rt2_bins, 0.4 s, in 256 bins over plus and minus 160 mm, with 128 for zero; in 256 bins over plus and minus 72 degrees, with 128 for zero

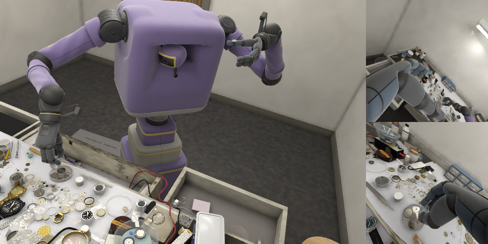R 436 -497 73, 8 16 -98, 86 -51 -1, 14, tips 17 24 105, 26 54 107, 7 54 107. L 436 82 426, -17 -96 -21, -96 12 26, 83, tips 17 11 104, 26 -92 107, 7 -92 107. Camera 1175 -460 720, -73 39 -56, 38 91 14

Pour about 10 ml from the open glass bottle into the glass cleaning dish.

0 129 130 122 107 139 128 255 128 128 128 128 128 128 128 128 128 128 128 128 128 128 128 0 128 128 128 128 128 128 128 128 128
